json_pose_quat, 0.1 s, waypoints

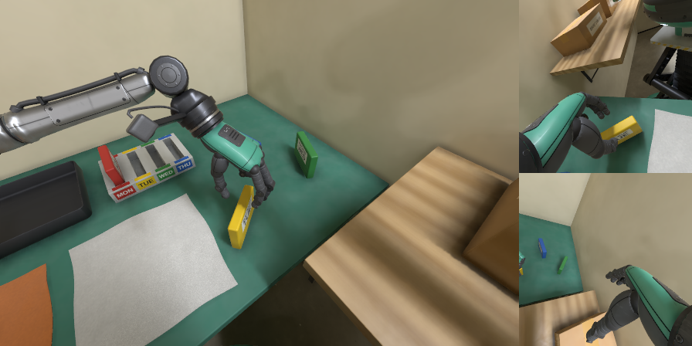R 356 -238 1312, 0 0 -100, 100 0 0, 96, tips 15 -12 123, 21 106 124, 4 106 125, -13 107 122, -28 104 102. L 389 72 963, -13 2 -99, 15 99 0, 45, tips 15 -17 124, 23 -77 125, 7 -77 125, -10 -40 66, -22 -39 60. Base. Head 6 38. Camera 147 9 1280, 69 8 -72, 10 -100 -1
{"right": {"position": [0.356, -0.238, 1.312], "rotation": [0.001, -0.708, -0.707, 0.000], "gripper": 0.096, "thumb": [0.015, -0.012, 0.123], "index": [0.021, 0.106, 0.124], "middle": [0.004, 0.106, 0.125], "ring": [-0.013, 0.107, 0.122], "little": [-0.028, 0.104, 0.102]}, "left": {"position": [0.389, 0.072, 0.963], "rotation": [0.065, -0.076, -0.995, -0.006], "gripper": 0.045, "thumb": [0.015, -0.017, 0.124], "index": [0.023, -0.077, 0.125], "middle": [0.007, -0.077, 0.125], "ring": [-0.010, -0.040, 0.066], "little": [-0.022, -0.039, 0.060]}, "base": [0.000, 0.000, 0.000], "head": [0.099, 0.661]}

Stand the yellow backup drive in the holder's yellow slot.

{"right": {"rotation": [0.000, -0.707, -0.707, 0.000]}, "left": {"position": [0.391, 0.072, 0.951], "gripper": 0.036, "thumb": [0.015, -0.022, 0.124], "index": [0.023, -0.072, 0.125], "middle": [0.007, -0.072, 0.125], "little": [-0.021, -0.039, 0.059]}, "head": [0.098, 0.658]}
